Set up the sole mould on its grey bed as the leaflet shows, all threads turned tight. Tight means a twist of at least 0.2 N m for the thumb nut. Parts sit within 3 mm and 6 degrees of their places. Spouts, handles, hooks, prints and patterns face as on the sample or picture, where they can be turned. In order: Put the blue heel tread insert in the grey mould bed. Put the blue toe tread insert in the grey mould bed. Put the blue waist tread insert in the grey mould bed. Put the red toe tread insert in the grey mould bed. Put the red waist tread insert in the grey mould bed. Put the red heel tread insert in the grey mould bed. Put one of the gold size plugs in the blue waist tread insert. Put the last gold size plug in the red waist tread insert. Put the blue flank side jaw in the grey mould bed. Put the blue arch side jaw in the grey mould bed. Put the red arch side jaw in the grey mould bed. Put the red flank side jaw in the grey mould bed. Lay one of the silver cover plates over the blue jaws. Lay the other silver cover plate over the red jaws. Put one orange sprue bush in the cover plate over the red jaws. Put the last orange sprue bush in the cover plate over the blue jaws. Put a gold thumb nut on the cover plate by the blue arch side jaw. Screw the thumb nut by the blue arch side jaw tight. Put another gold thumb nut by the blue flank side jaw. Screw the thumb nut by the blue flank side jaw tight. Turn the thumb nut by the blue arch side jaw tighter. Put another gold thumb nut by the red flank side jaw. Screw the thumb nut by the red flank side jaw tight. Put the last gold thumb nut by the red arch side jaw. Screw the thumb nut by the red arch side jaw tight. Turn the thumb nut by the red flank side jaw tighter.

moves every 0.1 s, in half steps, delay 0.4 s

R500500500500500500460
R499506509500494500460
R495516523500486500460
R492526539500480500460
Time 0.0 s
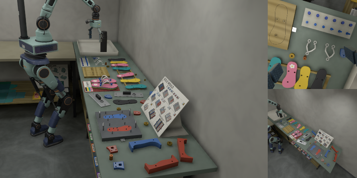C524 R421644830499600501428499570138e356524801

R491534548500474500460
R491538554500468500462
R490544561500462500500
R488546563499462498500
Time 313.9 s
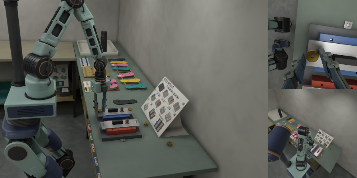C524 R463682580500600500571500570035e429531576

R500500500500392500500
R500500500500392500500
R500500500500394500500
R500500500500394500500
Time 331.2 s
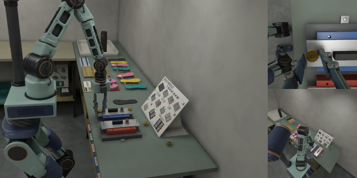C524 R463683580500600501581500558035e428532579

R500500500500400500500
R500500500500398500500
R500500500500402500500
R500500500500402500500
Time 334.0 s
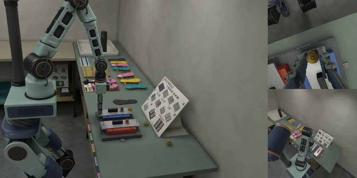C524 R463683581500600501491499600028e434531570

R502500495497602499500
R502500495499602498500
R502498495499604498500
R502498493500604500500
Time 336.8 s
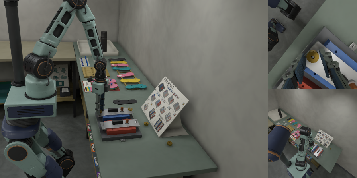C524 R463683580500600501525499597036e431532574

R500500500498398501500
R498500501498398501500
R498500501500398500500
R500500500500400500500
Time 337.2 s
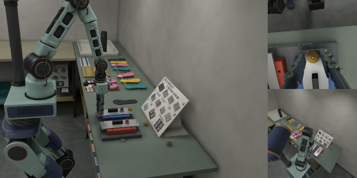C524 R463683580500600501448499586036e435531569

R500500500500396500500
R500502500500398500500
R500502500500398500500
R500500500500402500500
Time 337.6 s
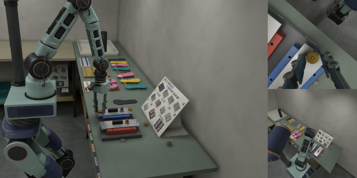C524 R463683580500600500403500525036e438531564

R500500500500440500500
R500500500500480500500
R498500501500498500500
hold
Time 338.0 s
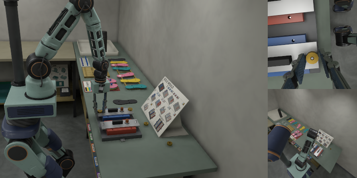C524 R463683580500600500413500450036e442531558

R500500500
hold
R500500500500524500488
R500500500500564500500
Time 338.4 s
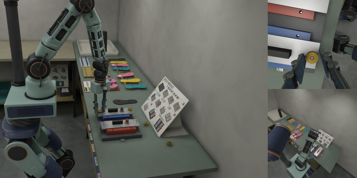C524 R463683580500600500424500435036e443531556

R500500500500592500500
R499500498500600500500
R499500498500602500500
R499500498500602500495
R500500500500500500500
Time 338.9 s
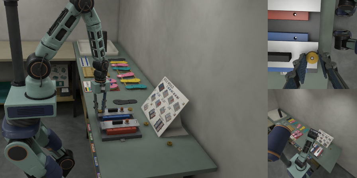C524 R463683580500600501411500454028e442531558

hold
hold
hold
hold
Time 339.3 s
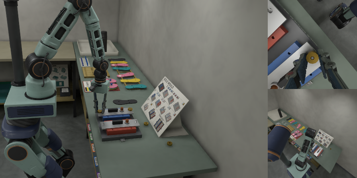C524 R463683580500600500404500528028e439531563

R501500502500500500490
hold
hold
hold
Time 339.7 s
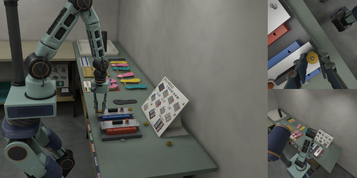C524 R463683580500600500400500509026e440531561

hold
R501500502500508500500
R501500502500520500500
R501500502500528500500
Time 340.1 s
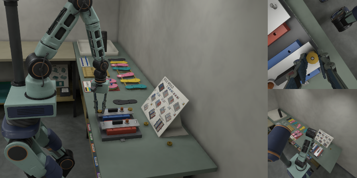C524 R463683580500600500400500509026e440531561

R501500502500530500500
R500500500500500500500
hold
hold
hold
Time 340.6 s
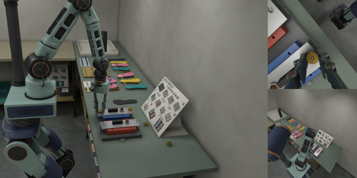C524 R463683580500600500402500519026e439531562

hold
R500500500500498500510
R500500500500498500509
hold
hold
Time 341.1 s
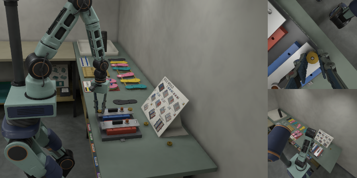C524 R463683580500600500402500520026e439531562

hold
R500488500
R500468500500500500504
R504454501500496500500
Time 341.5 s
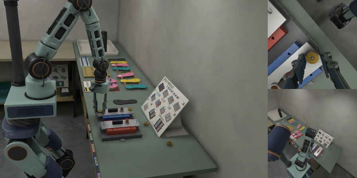C524 R463683580500600500402500519035e439531562

R510456503500490500500
R522470507500478500500
R535488509500464500500
R549498512498448501500
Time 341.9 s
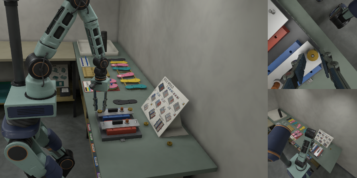C524 R463679580500600500402500519038e437529560

R562500519498436501500
R569500520500428500500
R573500521500422500500
R576500522500420500500
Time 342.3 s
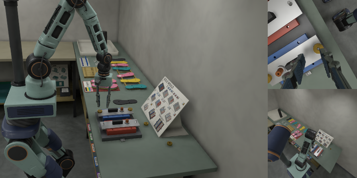C524 R469673582500600500400500497039e435526556

R578500523500418500500
R576500522500420500500
R571500520501424497500
R561502517501434497500
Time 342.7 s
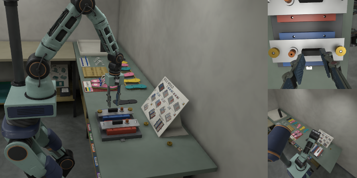C524 R484673586500600500417499445039e445531553

R551504514500444500500
R538510512500460500500
R524518508501474497500
R511516502501486497500
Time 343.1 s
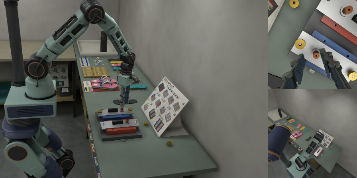C524 R500673591500600500461500408039e456539548

R503508501
hold
R500500500500500500500
hold
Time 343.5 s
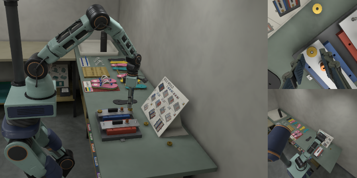C524 R507676593500600500487500401039e462546547

hold
R500508500
R500522500
R500530500
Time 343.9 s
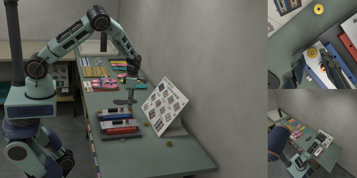C524 R507676593500600500488500401039e463547546

R500526500
R500514500
R501504502
hold
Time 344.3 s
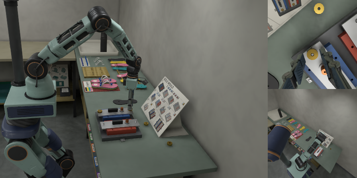C524 R508679593500600500488500401039e464548547

R500500500500500500485
hold
R500502500
hold
hold
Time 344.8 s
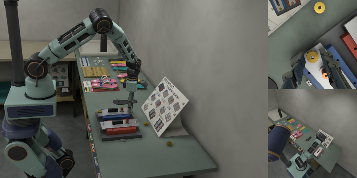C524 R508682593500600500488500401039e466550548

hold
hold
hold
hold
R500500500500500500496
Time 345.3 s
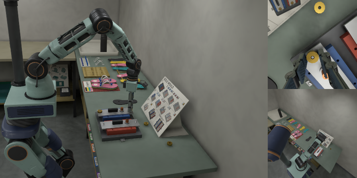C524 R508682593500600500488500401027e466550548

hold
hold
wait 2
R500500500500544500500
R500500500500588500500e483486536
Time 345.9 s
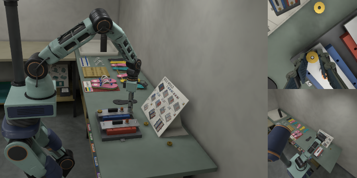C524 R508682593500600500488500401026e466550548

R500498500500602500500
R500498500499602498500
R500498500499602498500
R500498500500602500500
R500498500500602500500
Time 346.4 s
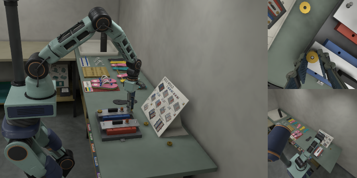C524 R508682593500600500448500414026e464549551

R500498500499602498500
R500498500499602498500
R500498500499602498500
R500498500499602498500
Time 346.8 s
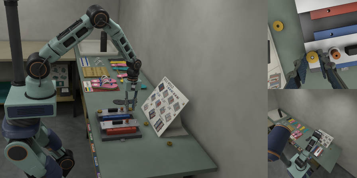C524 R508682593500600500403500475026e461547559

R500498500501600497500
R500498500501576497500
R500498500500548500500
R500498500500536500500
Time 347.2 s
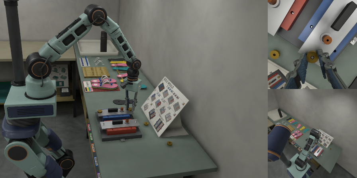C524 R508683593500600500413500549026e457546566

R500498500500534500500
R500498500500534500500
R500498500500538500500
R500498500500562500500
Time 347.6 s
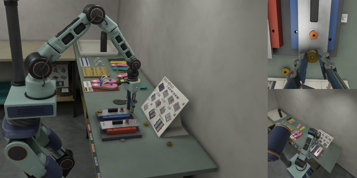C524 R508683593500600500449500586026e454546571

R500498500499590498500
R500498500499602498500
R500496500499598498500
R502496499500574500500
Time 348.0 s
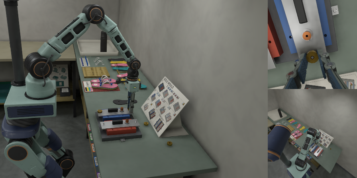C524 R508683593500600500476500597026e453547574

R502496499500548500500
R500496500499538498500e487504517
R500496500499534498500
R500496500499534498500
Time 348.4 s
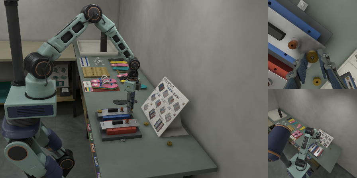C524 R508683593500600500546500589026e450548581

R502496499502534499500
R502496499502534499500
R500496500500534500500
R500496500499534498500
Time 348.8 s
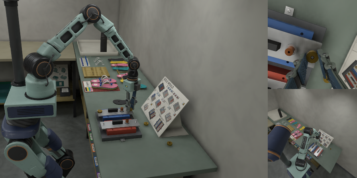C524 R508683593500600500569500572026e448549584

R500496500499534498500
R500496500499536498500
R500500500500488500500
hold
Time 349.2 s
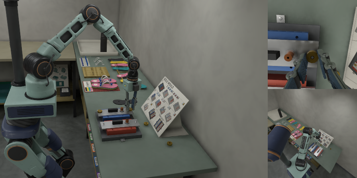C524 R508683593500600500585500553026e447550586

hold
hold
hold
R500500500500500500490
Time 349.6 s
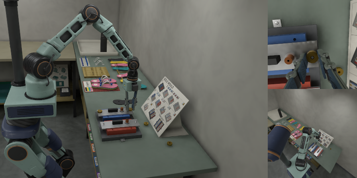C524 R508683593500600500588500548026e446551587

hold
hold
hold
R500500500500504500500
R500500500500516500500
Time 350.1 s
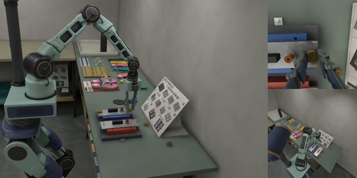C524 R508683593500600500587500549026e446550587

R500500500500526500500
R500500500500530500500
R500500500500532500500
R500500500500532500500
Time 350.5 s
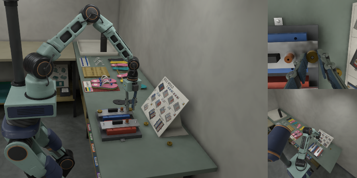C524 R508683593500600500588500548026e446550587

R500500500500528500500
R500500500500522500500
R500500500500490500500
hold
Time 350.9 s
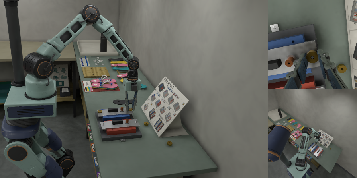C524 R508683593500600500596500529026e445551589

R500500500500492500500
hold
hold
R500500500500498500510
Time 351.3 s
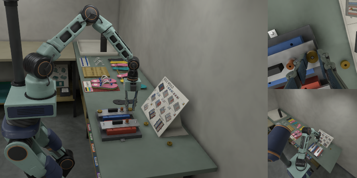C524 R508683593500600500598500521026e445552589

R500500500500498500509
hold
hold
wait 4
R500488500
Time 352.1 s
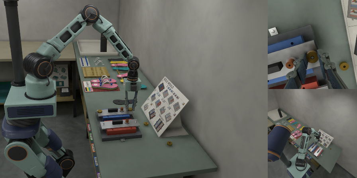C524 R508683593500600500597500523026e445551589

R500468500
R502456499500496500507
R505456496500488500500
R513468493500476500500
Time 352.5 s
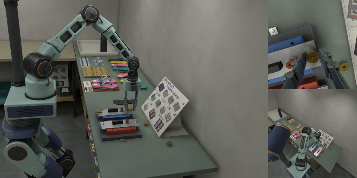C524 R508683593500600500597500524035e445551589

R521486488498462501500
R530498483498448501500
R536502481501434502500
R541502477501426502500
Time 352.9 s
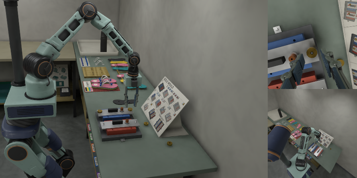C524 R508675593500600500596500528042e442547587

R544506474500418500500
R545510476500416500500
R546512475500416500500
R545512476500418500500
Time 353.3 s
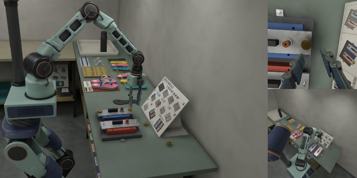C524 R514673590500600500578500562042e447547582

R539512478500426500500
R533512480500438500500
R528512484500450500500
R518522490500464500500
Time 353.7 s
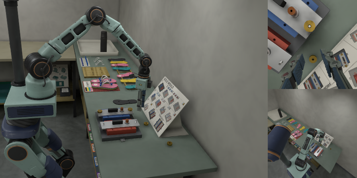C524 R524675584500600500527500596042e457550573

R509538497500482500500
R504544499
R500536500
R498522501501500497500
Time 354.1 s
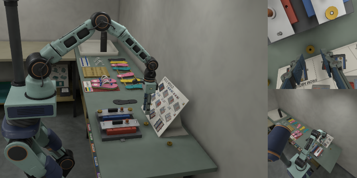C524 R532677580499600500479500598042e463554567

hold
R500502500500500500500
hold
hold
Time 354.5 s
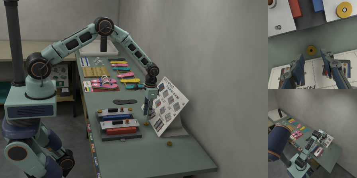C524 R533686579499600500471500596042e467560566

R499500498500494500500
R501500497500490500500e499500503
R502500495500486500500
R501502496500484500500
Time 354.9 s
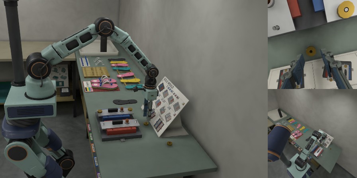C524 R533687579500600500471500596042e467560566

R501518497500490500500
R500532500500494500500
R499540498
R499534498
